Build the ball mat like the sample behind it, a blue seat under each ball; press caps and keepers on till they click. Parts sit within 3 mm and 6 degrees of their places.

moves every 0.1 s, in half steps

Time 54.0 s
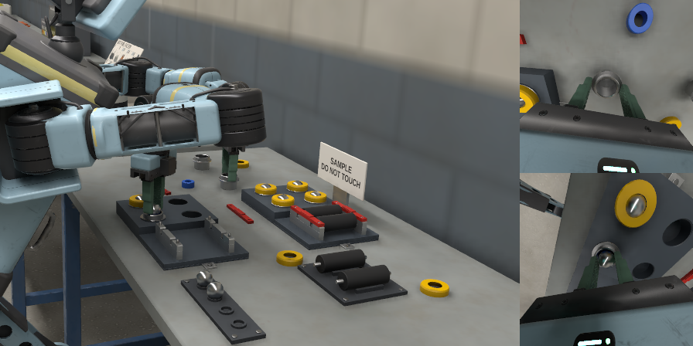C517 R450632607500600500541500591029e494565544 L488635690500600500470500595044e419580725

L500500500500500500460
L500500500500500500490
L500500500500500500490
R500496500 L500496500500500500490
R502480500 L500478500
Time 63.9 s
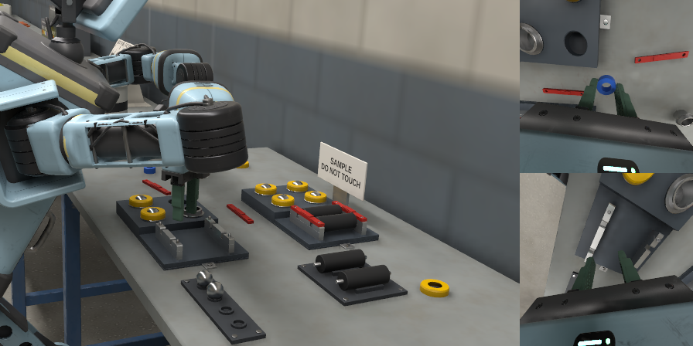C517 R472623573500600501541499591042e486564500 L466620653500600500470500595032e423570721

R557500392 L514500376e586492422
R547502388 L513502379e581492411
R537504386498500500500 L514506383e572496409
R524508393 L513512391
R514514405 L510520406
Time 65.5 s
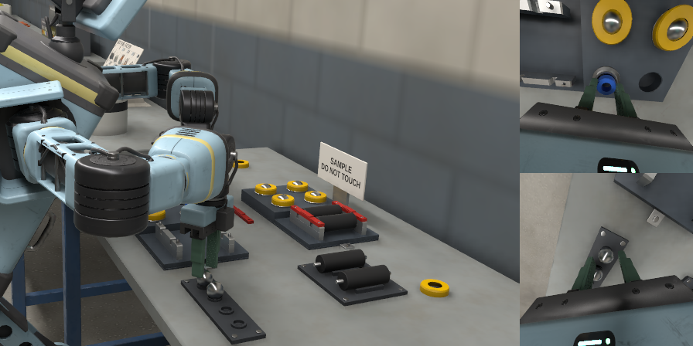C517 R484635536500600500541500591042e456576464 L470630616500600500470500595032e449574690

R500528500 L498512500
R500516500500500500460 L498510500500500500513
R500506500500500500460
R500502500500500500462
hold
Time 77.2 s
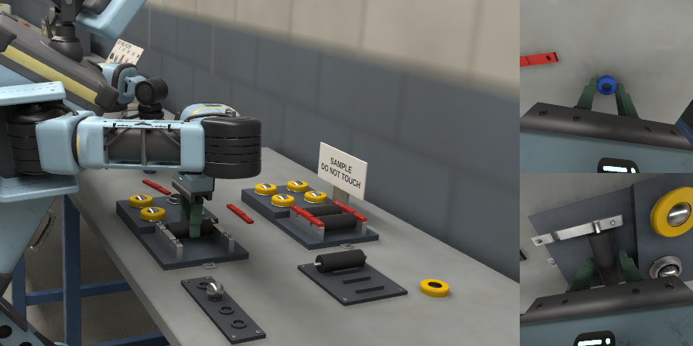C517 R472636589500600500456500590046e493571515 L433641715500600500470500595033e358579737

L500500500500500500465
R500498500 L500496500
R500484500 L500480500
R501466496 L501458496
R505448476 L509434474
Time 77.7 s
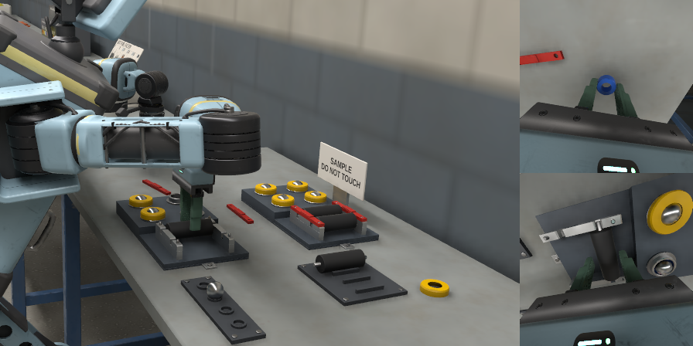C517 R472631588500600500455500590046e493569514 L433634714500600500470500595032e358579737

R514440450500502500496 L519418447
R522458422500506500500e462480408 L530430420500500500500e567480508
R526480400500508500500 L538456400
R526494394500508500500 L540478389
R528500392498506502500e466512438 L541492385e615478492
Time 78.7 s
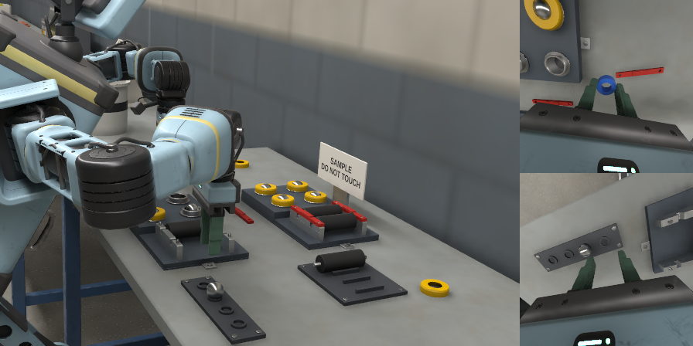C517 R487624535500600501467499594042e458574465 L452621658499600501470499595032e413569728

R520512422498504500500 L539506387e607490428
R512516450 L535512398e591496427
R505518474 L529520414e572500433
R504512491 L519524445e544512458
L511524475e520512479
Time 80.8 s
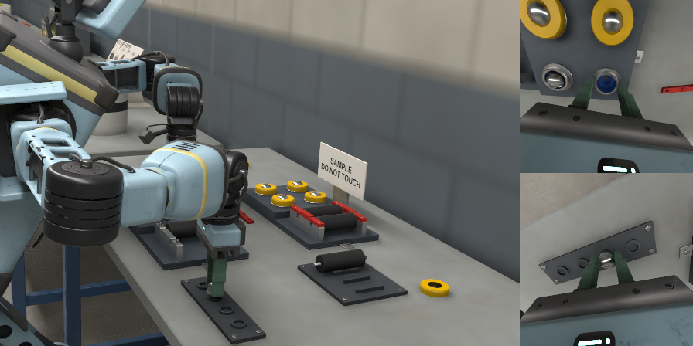C517 R489637525500600500469500595029e448578460 L460631636500600500470500595044e437573709

R498458509 L503464512500500500525
R491436535 L514462548
R485422565 L527468588
R479438594 L532480612
R475464612e592460566 L533492618e434500555
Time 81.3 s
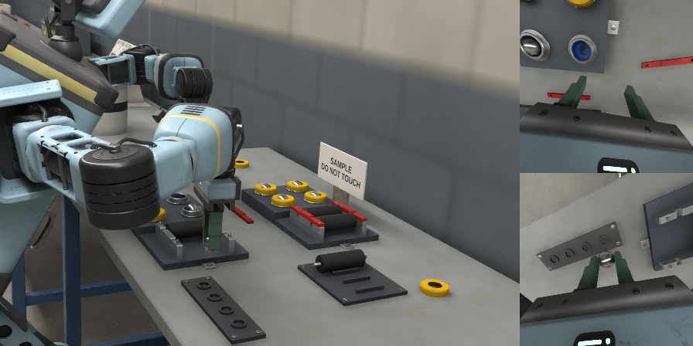C517 R485622541501600500469501595029e459574466 L466623655500600500470500595069e426570719

R472484617e593456582 L535500617e436502546
R472492618e591464591 L535500615
R470498619e586472606 L533502616
R471500621e578474616 L533502616
R473500620e567478621 L533502616
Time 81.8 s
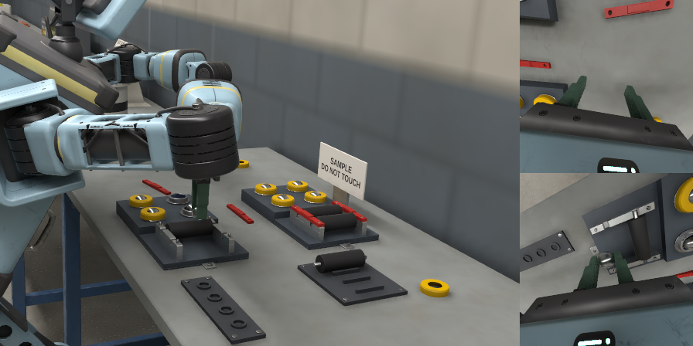C517 R478620571500600499469501595029e483564494 L475623684499600499470500595069e412572729

R472500618e554484628 L533502616
R471502621e542486630 L533502616
R471500621e529484633 L533500616
R473498620 L535498615
R472500618 L535502613
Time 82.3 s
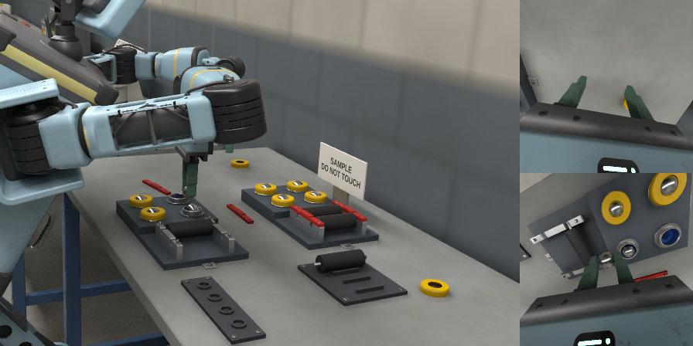C517 R468620607500600499469501595029e493560530 L485623719499600499470501595069e408573731

R473504620 L535506613
R472508618e485502622 L532512612504500499500
R476518607e480506607 L530524600e539506479
R480526590 L525532580
R489528555 L518530547
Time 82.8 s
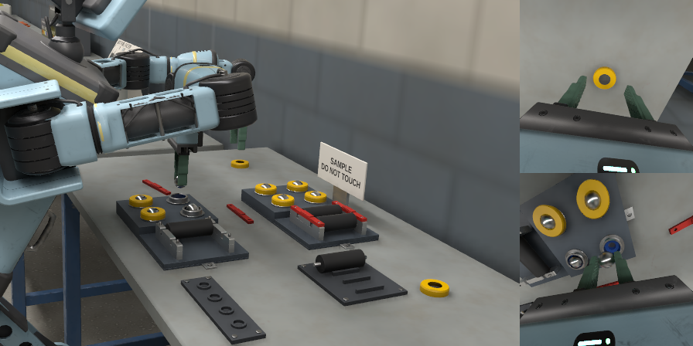C517 R461625635499600499469500595029e489562562 L493628745500600499470500595069e417575726

R497528523 L508530519
R501516506 L505516503
hold
hold
hold
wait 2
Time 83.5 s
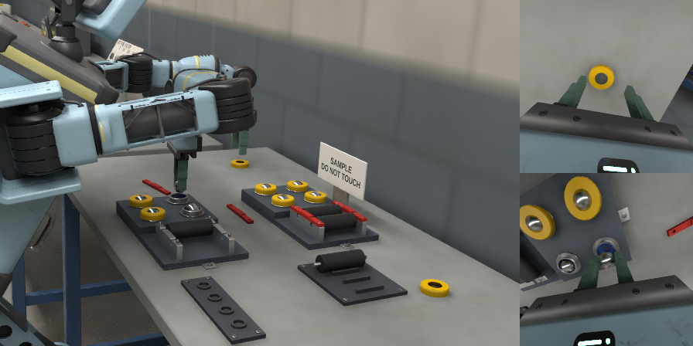C517 R461628637500600500469500595029e489564565 L494631746500600500470500595069e419577725

hold
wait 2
R497510497 L507518492
R493518495 L511534485
R495518497 L510540488
R500512500 L503534495
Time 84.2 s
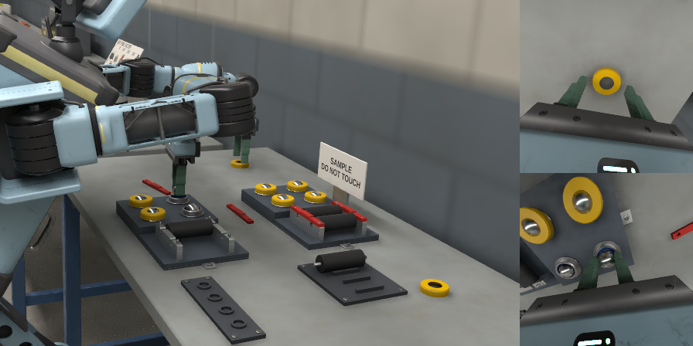C517 R460631636500600500469500595029e489566565 L495638744500600500470500595069e421580724

R500510500 L500526500
R498508500500498498512 L500516500500500500460
L500508500500500500460
R500500500500500500500 L500502500500500500460
L500498500500500500460
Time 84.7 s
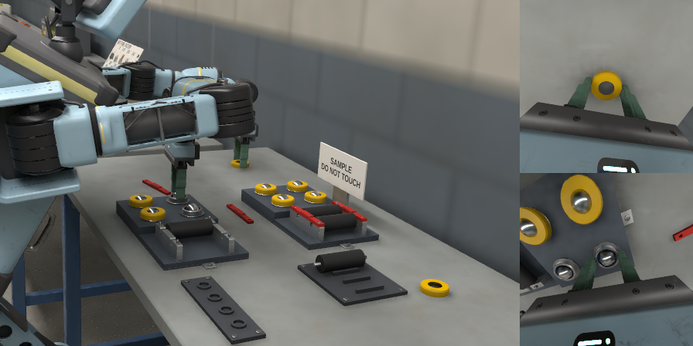C517 R460632636500600500469500595041e489567565 L495641744500600500470500595052e421582724

R500498500 L500496500500500500490
R502482500 L500480500500500500490
R509466494500500500511 L499458494500500500490
R536462470e509476457 L492432471e476464513
R564466443500498500500e519480426 L484418442e463456520
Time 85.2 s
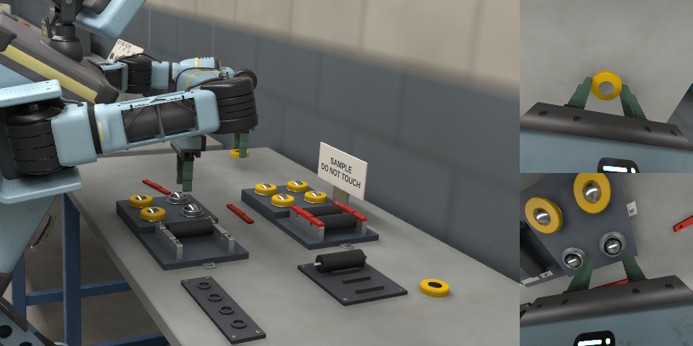C517 R465625632500600500468500595052e490564561 L494630740500600501470500595052e419578725

R581478427500496500500e524492411 L475432413e462470522
R588490424500496500500e517502406 L467460395498500500500e459480521
R588496426500496500500e511504410 L464478387
R588500426500496500500e506506415 L463492383
R588500424500496500500e502508422 L462498381
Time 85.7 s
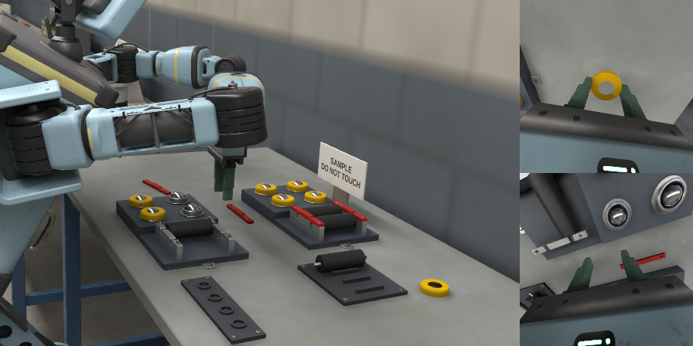C517 R490623611500600501465500594052e494564536 L484622711501600501470499595052e409572730

R588500424500496500500e500510424 L462500379
R588500426498494500500e496508431 L464500379
R588500426498494500500e493508440 L464500381
R588500426500496500500e492506444 L462500381
R586500424500496500500 L462500379496500501500
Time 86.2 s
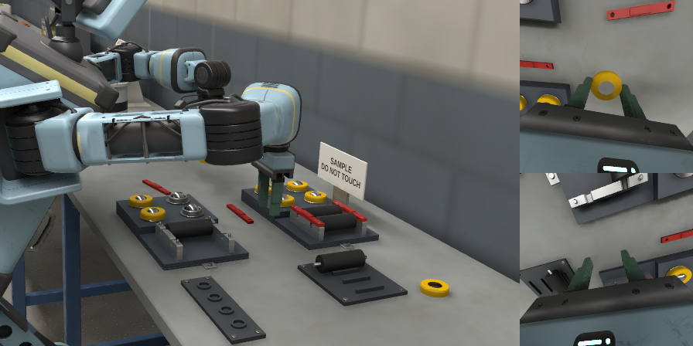C517 R514623591500600500460499592052e493566517 L474622679500600501470499595052e413570728

R586500424500496498500 L462498379
R588502426500496498500 L462500381
R588502426500496500500 L463502383
R586504426500496500500e497504486 L463504383
R578508434500496500500e499500496 L467508393
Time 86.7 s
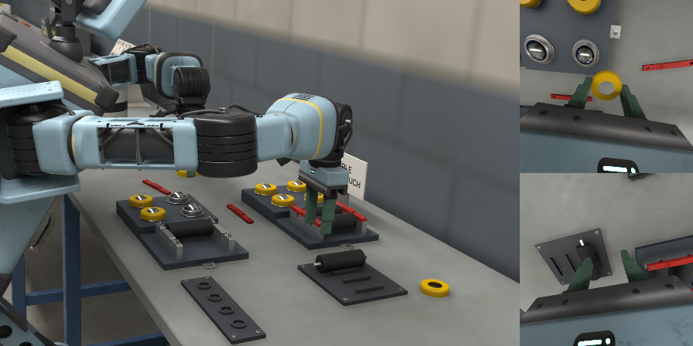C517 R539624570499600500457499590052e491569509 L463622647500600500470500595052e427569718

R566512445 L470514408
R543516464500498498500 L479520439
R522520481 L489520470
R509510494 L498512490
hold
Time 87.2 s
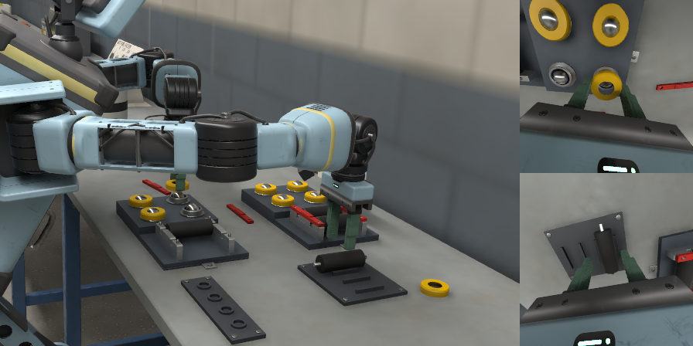C517 R547627563500600500456500590052e491571509 L459626636500600500470500595052e436571710

hold
hold
hold
R505520505 L502506500
R510538508 L502514502
R507546505 L502518502
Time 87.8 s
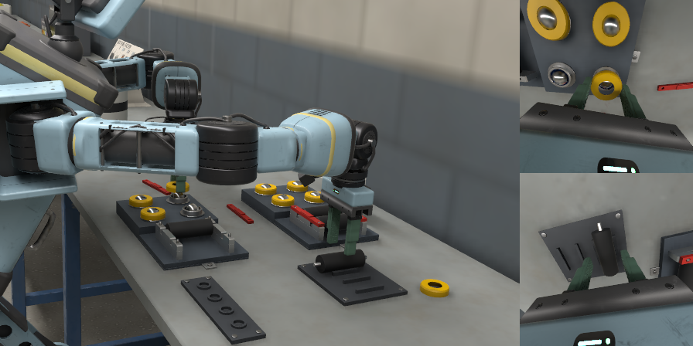C517 R548631564500600500456500590052e492573511 L460628636500600500470500595052e436572710

R502542502 L502514500
R500532500 L502514500
R500518500500500500460 L500516500
R500506500500500500460 L500516500e502500498
R500502500500500500460 L500516500
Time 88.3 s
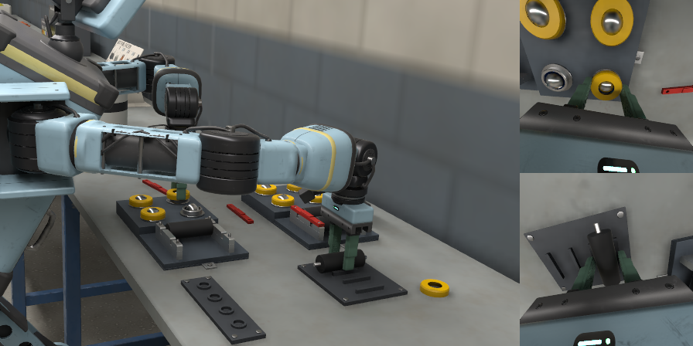C517 R548638564500600500456500590035e492577511 L460632636500600500470500595052e437573709

R500500500500502500465 L498514500
L500514500
L500520500
L500524500
L498524500
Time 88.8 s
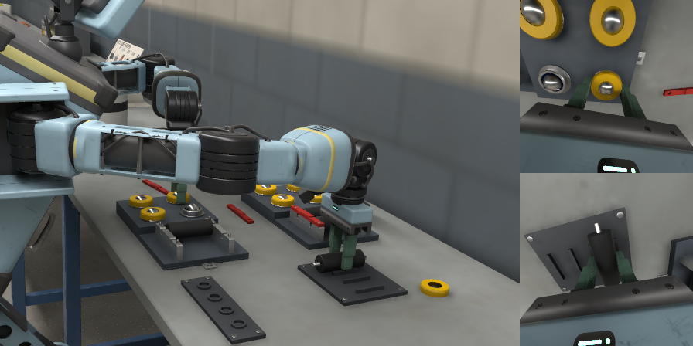C517 R548638564500600500456500590035e492577511 L460634636501600500470500595052e437574709

L498522500
L498514500
L498506500
L498500500
L498494500
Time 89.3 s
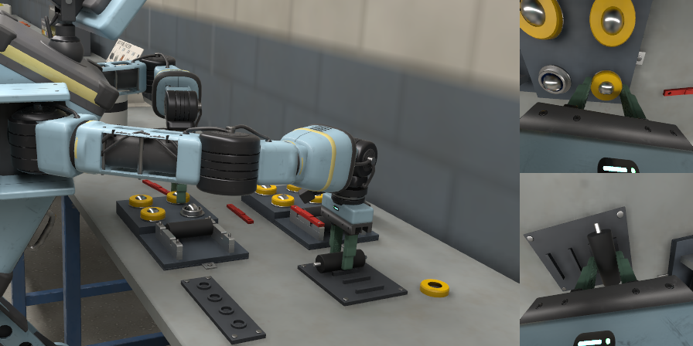C517 R548638564500600500456500590035e492577511 L460634636500600500470500595052e437574709

hold
hold
L500496500
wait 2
L500500500
L500502500500502500513
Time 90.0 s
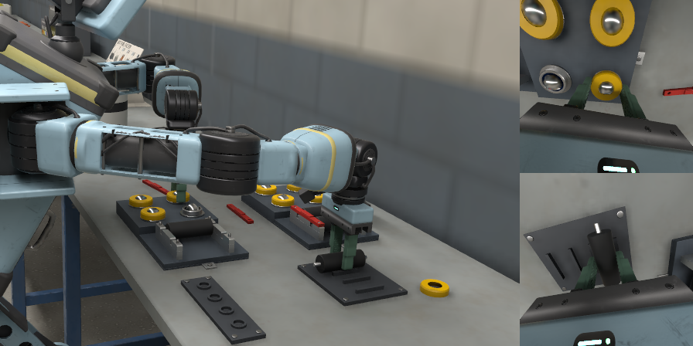C517 R548638564500600500456500590035e492577511 L460634636500600500470500595053e437574709

hold
hold
hold
R500496500 L500498500
R498480500 L500484500
R494458501e497472495 L504466501500504500500
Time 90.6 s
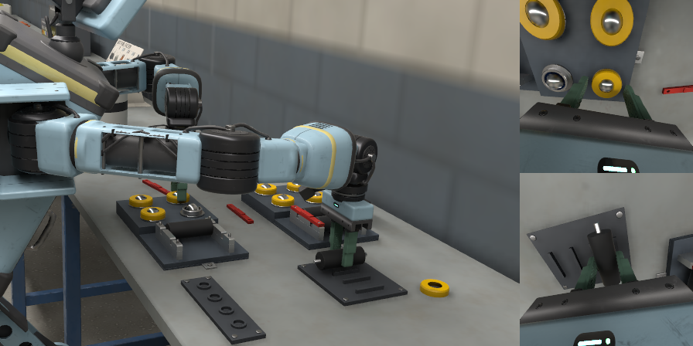C517 R548636564500600500456500590035e492576511 L460631636500600500471500596065e437573710

R471436506 L523460503500524500500
R439424511 L546464506500548500467
R413438515 L563478507500568500500
R395462516 L569492506500578500500
R383482519e481486459 L569504508500582498500e516504480
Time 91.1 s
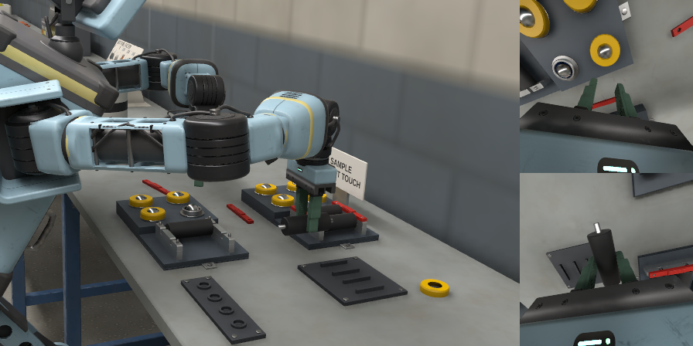C517 R527621568501600500456500590035e488568502 L475624637499600500525500597032e439571707

R379492520e483488467 L569508508500584498500
R379498520e487492476 L569508508500584498500
R382500521500498500500 L567512508500582498500
R382504521 L561516507500574498500
R384508521 L550520506500562498500
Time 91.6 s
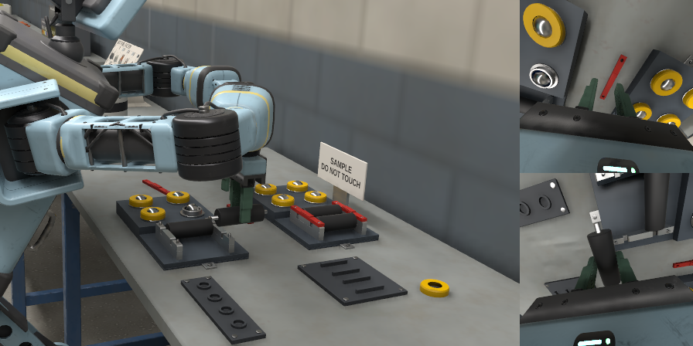C517 R495621573501600500456500590035e485566496 L493628639499600500584501554032e444574700

R393514517e504498509 L531522503502538498500
R409522515e507496515 L517522503502514498500
R443526510 L506516501
R475526505 L502506500500500500500
R490516502
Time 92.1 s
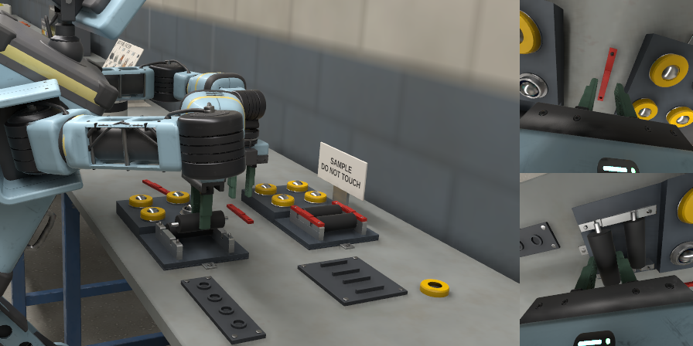C517 R478627576500600500456500590035e486566499 L496632639500600500590500544032e445577698

hold
hold
hold
hold
R502514500 L499520496500502500500
R504528499 L501538494
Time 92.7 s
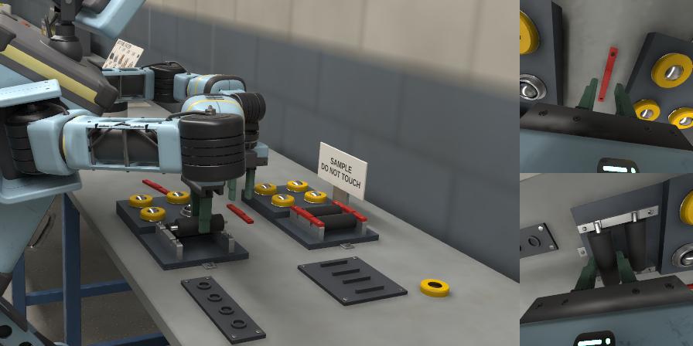C517 R478630576500600500456500590035e487568499 L496634639500600500590500543032e445578697

R504534499 L501546496
R502530498 L500540498
R500522500 L500528500
R498516500498500500511 L500514500500500498468
L500506500
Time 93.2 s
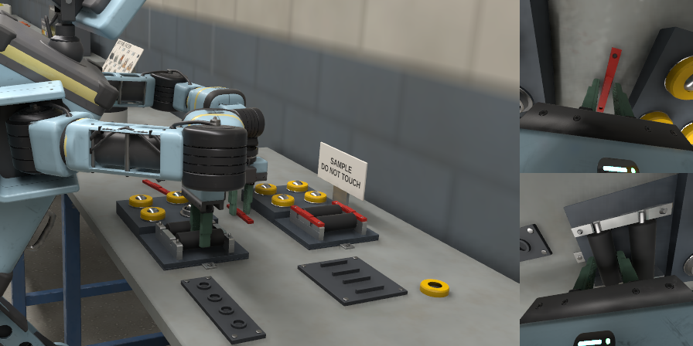C517 R478636576500600499456501590045e487572499 L497642638500600500590500543018e446583697

R500502500500500500500 L498502500500500500500
hold
R500496500 L500498500
R500480500 L500482500e502484500
R505460497 L502460500e502470500
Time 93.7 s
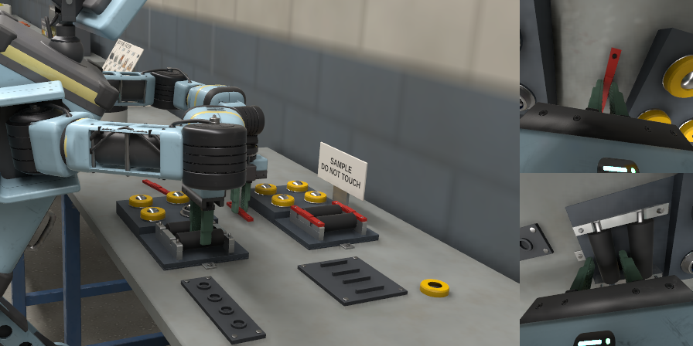C517 R479633576500600500456500590046e487571499 L496639638500600500590500543013e446581697

R529444484 L499430496
R559438469500502500524 L493410487500502500500
R584458453500504500500e472484455 L476426454500514500500
R600480444500506500500 L456454419500526500500
R608492440500506500500 L446476401500532502500e521484455
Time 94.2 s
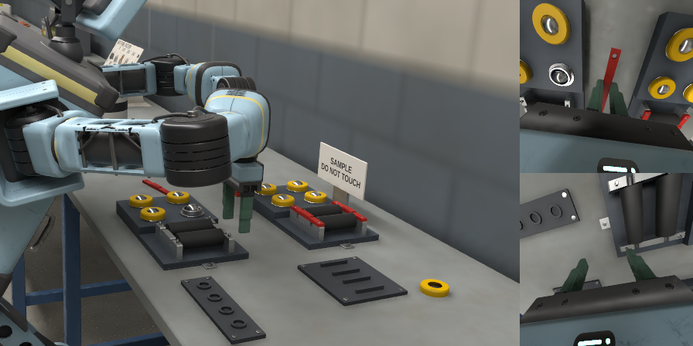C517 R499622565500600500459500591070e481567490 L489622626501600500595499531013e448572693

R608496442500506500500 L446486401498532500500e523486446
R608498442500506500500 L450498410498528500500
R608500440500506500500 L456506428498524500500
R608498442498506498500 L471514453500514500500
R608498442498506498500 L486518474
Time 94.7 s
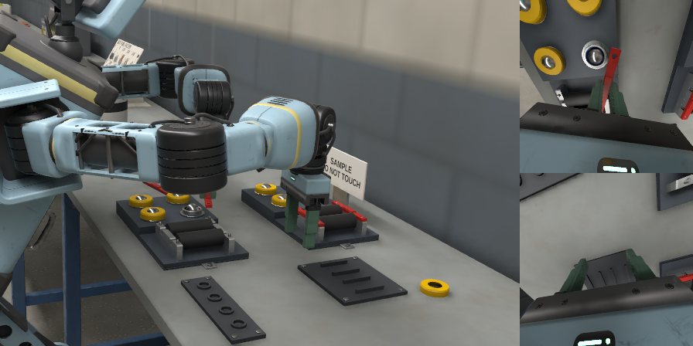C517 R529621548499600500464500593070e480569488 L478623607500600500599500510013e453571681

R611500444500506498500 L496512491
R609502444500506498500e522498534 L500504500498500500500
R599506448500506498500
R586510455 L500500500
R559518471498502498500
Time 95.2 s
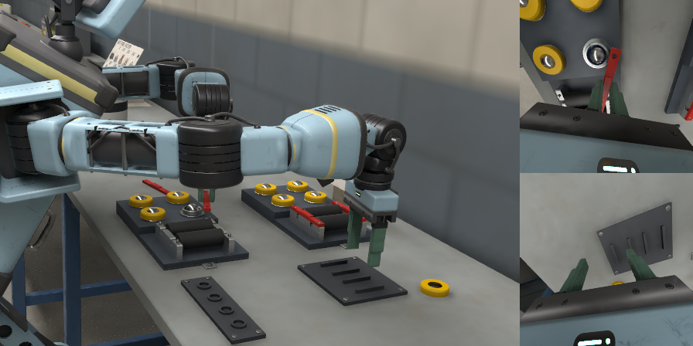C517 R555622534499600501468499595070e486570497 L478624606500600500599500510013e453572680

R532520485
R511514496
R504504499
hold
hold
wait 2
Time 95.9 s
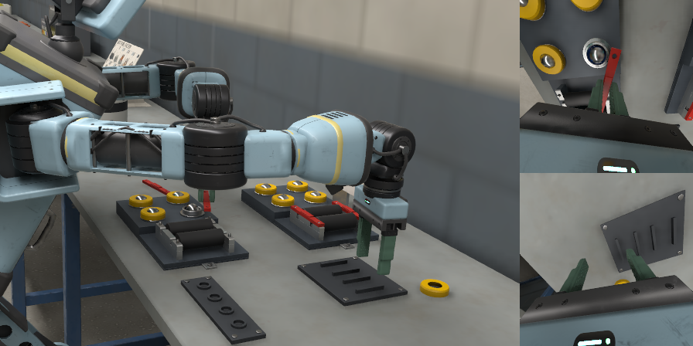C517 R558624533500600499469500595070e488571500 L478624606500600500599500510013e453572680

B500499501
B500496504
B500491509
B500485514
B500480518
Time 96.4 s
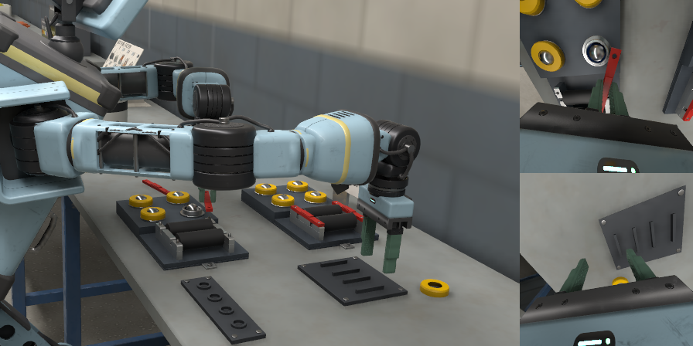C517 R561624535500600499465501594070e491571500 L479624605500600499599500514013e452572678

B500476521
B500473524
B500470528
B500467530
B500465532
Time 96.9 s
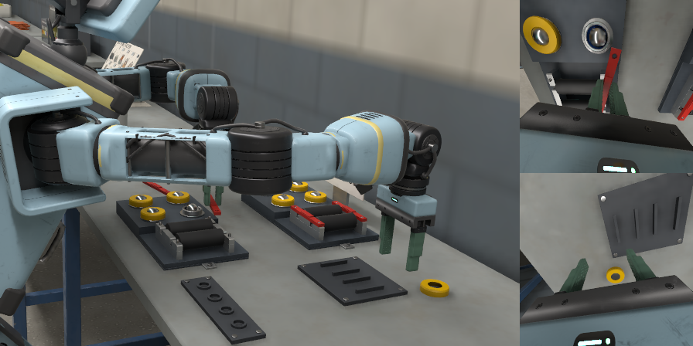C517 R571624538500600499456501590070e504571497 L482624600500600499597500524013e448572671

B500464533
B500464533
B500464532
B500465531
B500467530
